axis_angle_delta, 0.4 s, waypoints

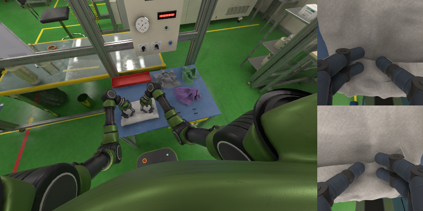R 475 -17 833, -27 0 -96, 0 -100 0, 14, tips 0 -16 145, 12 15 147, -12 15 147. L 476 135 832, -26 0 -97, 0 -100 0, 15, tips 0 16 146, 12 -16 147, -12 -15 147. Base. Camera 96 -15 1634, 45 -11 -88, -23 -97 0

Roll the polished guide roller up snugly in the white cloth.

right position: 0.0 0.0 -1.0; rotation: -0.02 -0.99 -0.17 0.1; thumb: 0.0 0.0 0.0; index: 0.0 0.0 0.0; middle: 0.0 0.0 0.0
left position: -0.1 0.0 -1.0; rotation: 0.21 -0.97 0.10 0.1; gripper: 1.4; index: 0.0 0.0 0.0; middle: 0.0 0.0 0.0
base: 0.0 0.0 0.0
